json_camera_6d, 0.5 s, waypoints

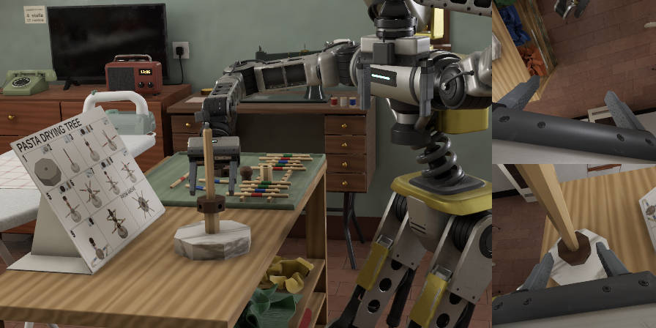R -72 52 1744, -3 83 -56, -100 2 9, 72. L 259 -101 1428, 4 97 24, 74 14 -66, 110. Base. Camera 1391, -4 -97 -24
{"right": {"position": [-0.072, 0.052, 1.744], "rotation": [-0.082, -0.557, -0.826, -0.996, 0.020, 0.086], "gripper": 0.072}, "left": {"position": [0.259, -0.101, 1.428], "rotation": [0.671, -0.206, 0.713, 0.741, 0.136, -0.658], "gripper": 0.110}, "base": [0.000, 0.000, 0.000]}

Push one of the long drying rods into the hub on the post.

{"right": {"position": [-0.116, 0.021, 1.920], "rotation": [-0.161, -0.279, -0.947, -0.987, 0.036, 0.157], "gripper": 0.072}, "left": {"position": [0.258, -0.101, 1.428], "rotation": [0.671, -0.206, 0.713, 0.741, 0.136, -0.658], "gripper": 0.110}, "base": [0.000, 0.000, 0.000]}
